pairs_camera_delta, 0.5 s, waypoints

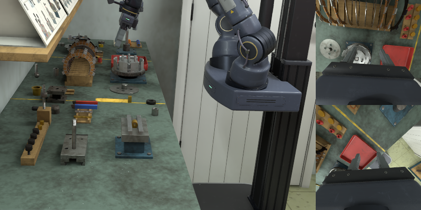R -125 -352 2057, -7 94 33, 64 -21 74, 50. L -162 -257 1827, -38 88 27, -10 -33 94, 70. Base. Camera 507, 7 -94 -33

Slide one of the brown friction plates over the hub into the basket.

R: position x=+0 y=+0 z=+0 | L: position x=-70 y=-33 z=+53 rotation rx=-2.4 ry=-8.3 rz=+24.7 | base forward=+0 left=+0 turn_left=+0.0
